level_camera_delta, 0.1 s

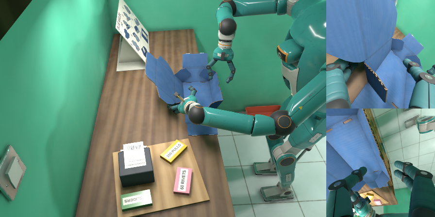R 219 796 1055, -11 96 -24, 96 4 -28, 62, tips 0 -40 145, 12 39 147, -12 39 146. L 33 833 968, -24 39 89, 74 -52 42, 104, tips 0 61 145, 12 -60 147, -12 -60 147. Base. Camera 907, -4 68 73, 100 6 0

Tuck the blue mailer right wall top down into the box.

R499514499501501499501t500500500i500501500m500500500 L500501500500500500499t500500500i500500500m500500499
